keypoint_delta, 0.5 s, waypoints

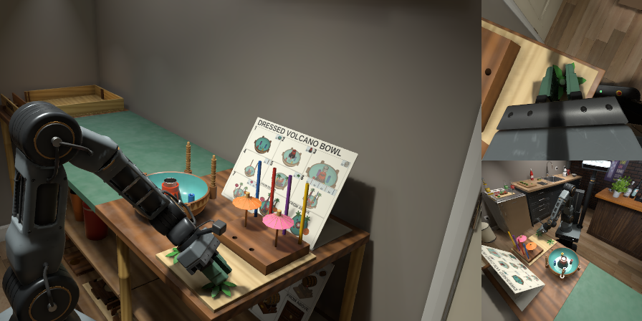R -10 612 808, 71 67 -21, -29 0 -96, 17. Base. Camera 668, 2 37 93, 100 -6 0

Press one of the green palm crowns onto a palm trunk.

R485384606497501541519501570 B500500500
